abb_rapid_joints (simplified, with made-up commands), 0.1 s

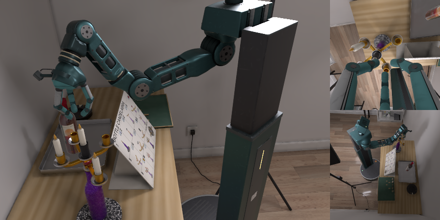R joints -72 72 79 22 -111 166, 211 547 454, -3 3 -100, 21 -98 -4, 30, tips 0 -24 152, 20 12 153, -20 12 153. Torso joints 649. Base. Camera -511 856 901, 61 -59 -52, -70 -71 -2
MoveAbsJ [-71.9,72.0,78.5,22.2,-111.3,165.9], v10, fine, tool0;
g_MoveTo 30.4;
Set_thumb [0.0,-23.6,152.1];
Set_index [20.4,11.8,152.7];
Set_middle [-20.2,11.6,152.7];
Set_torso [649.0];
Set_base [0.0,0.0,0.0];

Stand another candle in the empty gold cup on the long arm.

MoveAbsJ [-64.0,68.5,82.2,28.0,-111.8,164.0], v400, fine, tool0;
g_MoveTo 30.6;
Set_thumb [0.0,-23.7,152.1];
Set_index [20.8,11.5,152.7];
Set_middle [-20.6,11.8,152.6];
